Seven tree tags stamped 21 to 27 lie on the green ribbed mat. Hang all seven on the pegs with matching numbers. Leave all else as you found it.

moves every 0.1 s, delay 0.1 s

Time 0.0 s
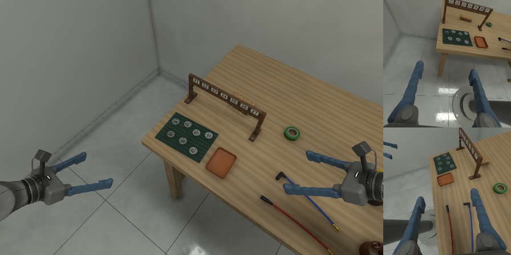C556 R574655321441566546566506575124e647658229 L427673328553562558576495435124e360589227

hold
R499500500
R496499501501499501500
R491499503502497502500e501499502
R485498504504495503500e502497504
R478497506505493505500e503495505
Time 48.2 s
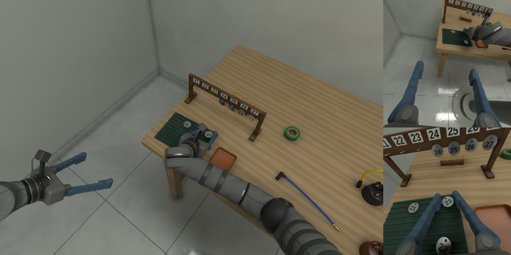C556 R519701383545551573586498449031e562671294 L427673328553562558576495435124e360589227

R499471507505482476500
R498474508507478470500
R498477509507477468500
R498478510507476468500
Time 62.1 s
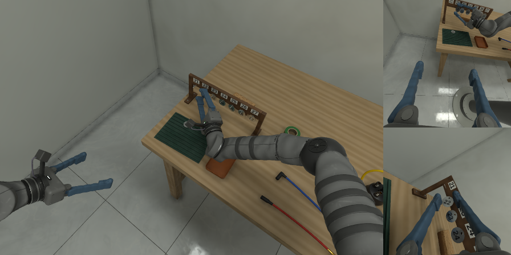C556 R510680416479500598530405507031e580629318 L427673328553562558576495435124e360589227

hold
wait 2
R500500500500500500510
R500500500500500500508
hold
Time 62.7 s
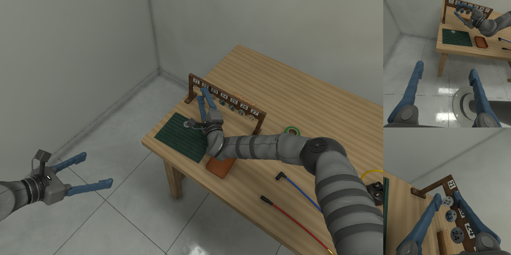C556 R510681417479500598530405507031e580629318 L427673328553562558576495435124e360589227

hold
hold
hold
R500501500500500500515
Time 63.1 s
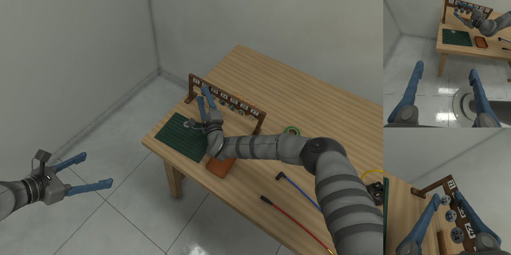C556 R510681417479500598530405507039e580629318 L427673328553562558576495435124e360589227

hold
hold
hold
hold
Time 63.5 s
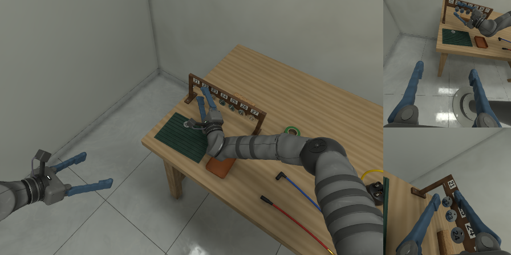C556 R511681417479500598530405507050e580629318 L427673328553562558576495435124e360589227

hold
R499500500
R498500499
R496500496
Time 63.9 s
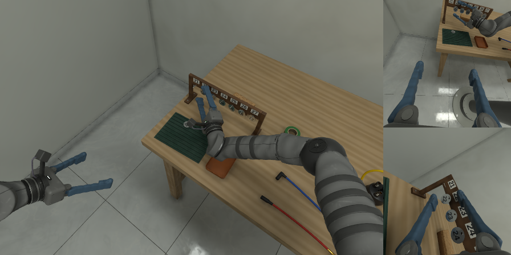C556 R510681417479500598530405507054e580629318 L427673328553562558576495435124e360589227

R494501492
R490502486499501502496
R486503481497502505500
R483505477491504513493
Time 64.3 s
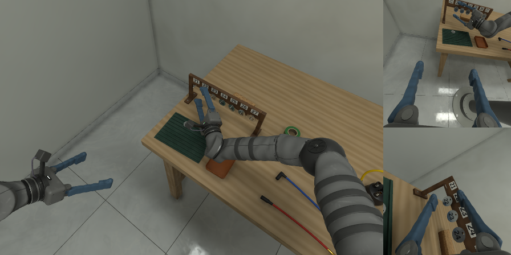C556 R508681414479500598531405507054e579630318 L427673328553562558576495435124e360589227

R483506477485507523500
R484509479480510531491
R485511481477512535500
R485514483476512537497e499513496
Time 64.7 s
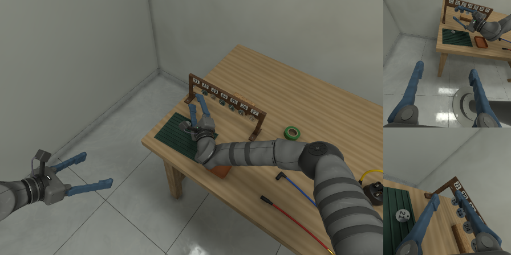C556 R503684407486513598555419519043e580634317 L427673328553562558576495435124e360589227

R486516484476512537500
R487518485476512537497
R488520486475512537500
R490522488476511535500
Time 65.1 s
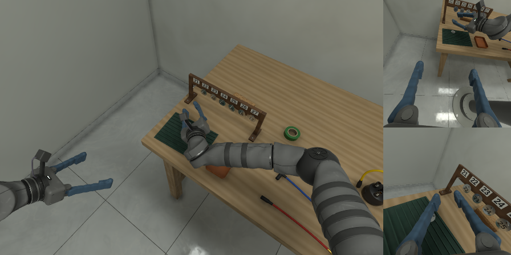C556 R498689401489535593586456527037e580639315 L427673328553562558576495435124e360589227

R492525491478510532500
R494526493483508526500
R496524496489505517500
R498519497
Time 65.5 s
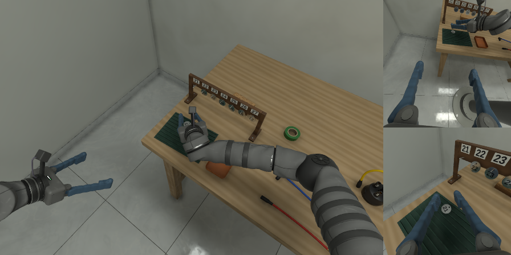C556 R496697398484551584597494522037e581644313 L427673328553562558576495435124e360589227

R499510499498501504500
hold
hold
hold
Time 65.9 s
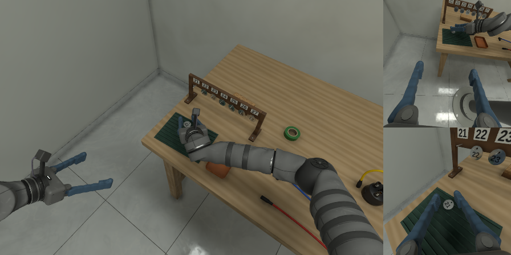C556 R495701398482553583598500521037e581645312 L427673328553562558576495435124e360589227

hold
hold
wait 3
R500505500500502500500
R501509500500503500500
